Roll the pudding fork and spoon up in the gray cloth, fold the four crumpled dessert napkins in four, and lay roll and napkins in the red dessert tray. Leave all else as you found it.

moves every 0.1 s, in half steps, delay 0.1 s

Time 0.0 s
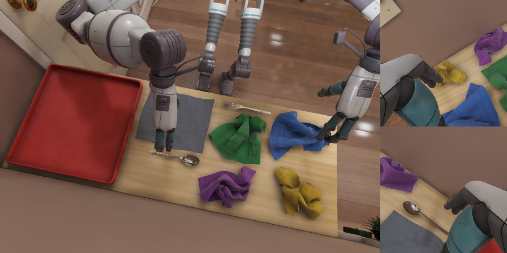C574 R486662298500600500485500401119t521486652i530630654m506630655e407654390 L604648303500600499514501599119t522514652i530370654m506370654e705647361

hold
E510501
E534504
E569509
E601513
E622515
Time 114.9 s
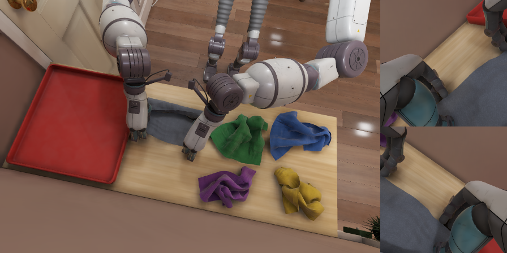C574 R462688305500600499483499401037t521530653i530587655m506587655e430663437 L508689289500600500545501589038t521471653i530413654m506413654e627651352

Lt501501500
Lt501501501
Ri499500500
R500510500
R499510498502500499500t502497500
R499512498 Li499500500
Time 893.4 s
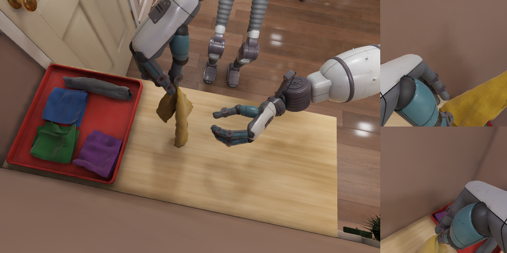C574 R490600302513594469409499459000t519552653i530561655m504560654e426559409 L525652297403524510512508599024t521465653i529420655m506420654e681608353

R497502499499478498500 L499504515498490507500
R497500499499482498500 L498502511498492505500
R498500501500486500500 L499500509498494505500
L500500506499496503500
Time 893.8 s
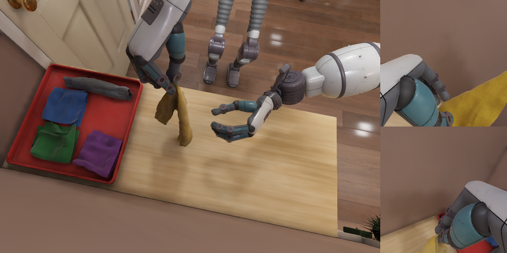C574 R490600302518594471415500447000t518552653i530561655m504561655e422562413 L524652300402520503505510599024t521465653i529420655m506420654e681609353

hold
R502500499
hold
hold
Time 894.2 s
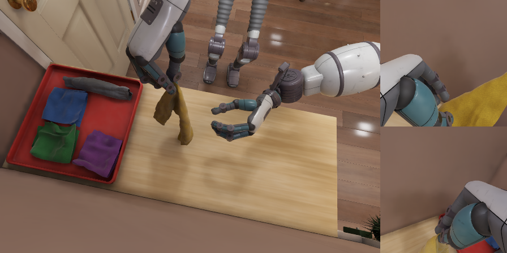C574 R490600302518594472416500445000t518552653i530561654m504561655e422562414 L524652300402519502504510599024t521465653i529420655m506420654e681610353

hold
hold
hold
hold
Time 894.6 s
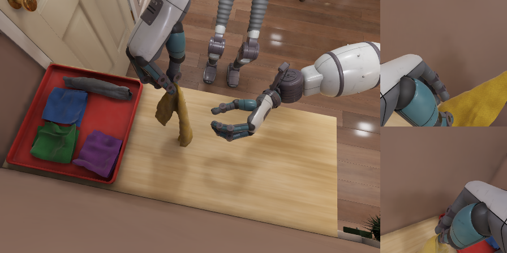C574 R490600302518594472416500445000t518552653i530561654m504561655e422562414 L524652300402519502504510599024t521465653i529420655m506420654e680610353

hold
hold
hold
hold
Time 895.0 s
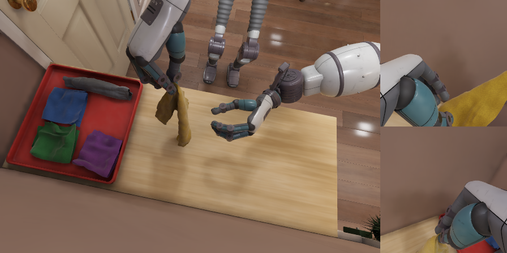C574 R490600302518594472416500445000t518552653i530561654m504561655e422562414 L524652300402519502504510599024t521465653i529420655m506420654e681610353

hold
hold
hold
hold
hold
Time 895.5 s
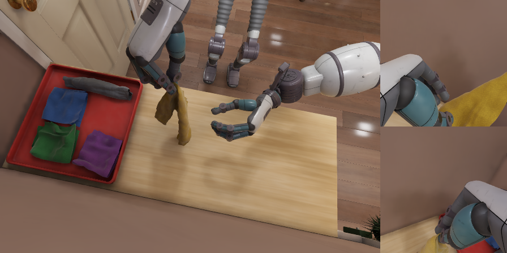C574 R490600302518594472416500445000t518552653i530561654m504561655e422562414 L524652300402519502504510599024t521465653i529420655m506420654e681610353

hold
hold
hold
hold
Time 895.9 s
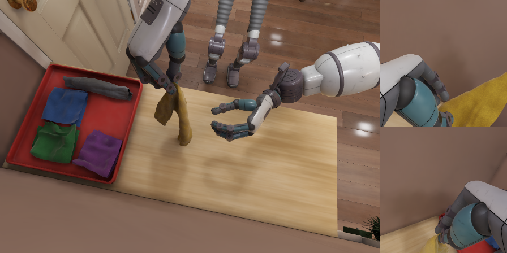C574 R490600302518594472416500445000t518552653i530561654m504561655e422562414 L524652300402519502504510599024t521465653i529420655m506420654e681610353

hold
hold
hold
L496500506500494500500t500502500i500498500m500498500
L493500511498490501500
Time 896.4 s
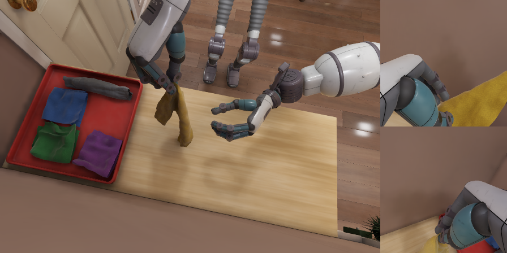C574 R490600302518594472416500445000t518552653i530561654m504561655e422562414 L524652300402519502504510599024t521465653i529420655m506420654e681610353

L490502519498486501500
L492502520496484501500
L490502525496482501500
L487502524496480501500
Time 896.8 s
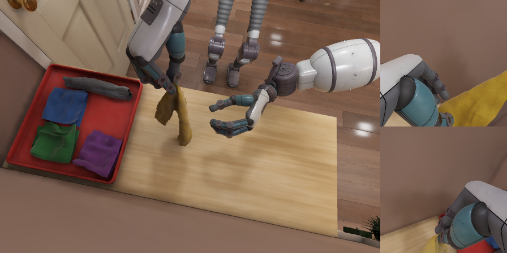C574 R490600302518594472416500445000t518552653i530561654m504561655e422562414 L523652303402518493495512599028t521466653i529418655m506418654e678609351

L486502526496478501500
L486504526496478501500e463514486
Re499492504 L484504527496478501500
L484502525496478501500
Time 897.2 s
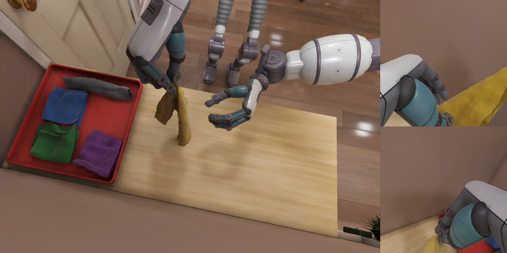C574 R490600302518594472416500445000t518552653i530561654m504561655e422562414 L521652307404517478481514597028t521467653i529418655m506418654e672612349

L484502525497476499500
L485502523497476499500
L482504521496478501500
L481504518496480501500
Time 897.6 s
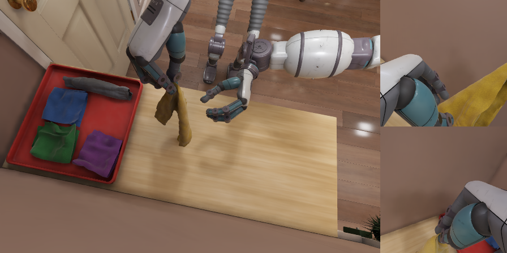C574 R490600302518594472416500445000t518552653i530561654m504561655e422561414 L518653311409517463465516592028t521467653i529418655m506418654e663617347

L480504516498480501500
L480502514498478501500
L476504515498478501500e442550500
L473504514496478501500e443566508
